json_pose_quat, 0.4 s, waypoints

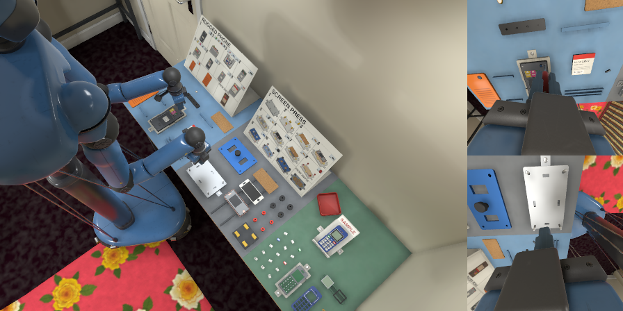R 367 -271 135, 0 0 -100, -99 -15 0, 0. L 464 41 95, 0 0 -100, -29 -96 0, 13. Base. Camera 151 -775 1407, 25 31 -92, 79 -62 0
{"right": {"position": [0.367, -0.271, 0.135], "rotation": [0.003, 0.760, -0.650, 0.000], "gripper": 0.000}, "left": {"position": [0.464, 0.041, 0.095], "rotation": [0.001, 0.990, -0.144, 0.000], "gripper": 0.013}, "base": [0.000, 0.000, 0.000]}

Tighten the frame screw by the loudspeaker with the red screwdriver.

{"left": {"position": [0.462, 0.040, 0.092], "rotation": [0.002, 0.894, -0.448, 0.001], "gripper": 0.000}}
